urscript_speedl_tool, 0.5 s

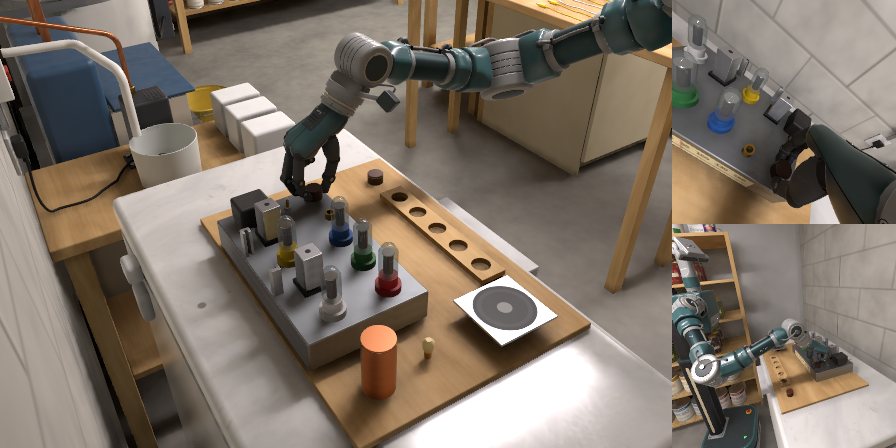R -60 569 864, -1 100 -2, -87 -2 -49, 20, tips 15 30 124, 24 64 125, 6 66 125, -10 43 57, -22 41 51. Base. Camera 652, -3 60 80, 100 4 0

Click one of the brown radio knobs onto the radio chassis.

speedl(in_tool([-0.001, -0.007, 0.022, 0.00, 0.00, 0.00]), a=5)
rq_move(244)
set_thumb([0.001, 0.016, -0.013])
set_index([-0.002, -0.008, -0.004])
set_middle([-0.001, -0.008, -0.005])
set_ring([0.000, 0.000, 0.000])
set_little([0.000, 0.000, 0.000])
set_base([0.000, 0.000, 0.000])
